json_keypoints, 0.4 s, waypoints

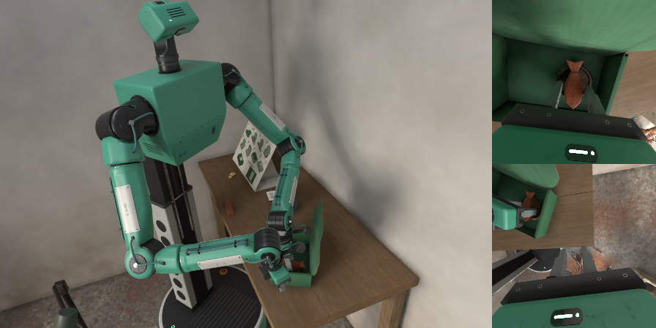R 540 -152 178, 1 22 -98, 86 -50 -10, 28. L 472 43 52, 16 8 -98, 43 -90 0, 46. Base. Camera 910 -731 1016, -54 68 -50, 81 57 -9
{"right": {"points": [538.3, -177.8, 294.6, 518.9, -139.6, 180.0, 560.5, -164.0, 175.0]}, "left": {"points": [452.2, 34.1, 170.0, 485.8, 13.5, 52.0, 457.6, 72.8, 51.9]}, "base": [0.0, 0.0, 0.000]}

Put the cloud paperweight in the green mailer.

{"right": {"points": [538.1, -177.5, 294.9, 518.7, -139.3, 180.2, 560.3, -163.7, 175.3]}, "left": {"points": [416.2, 50.7, 240.0, 447.9, 26.9, 122.0, 425.1, 88.6, 121.8]}}
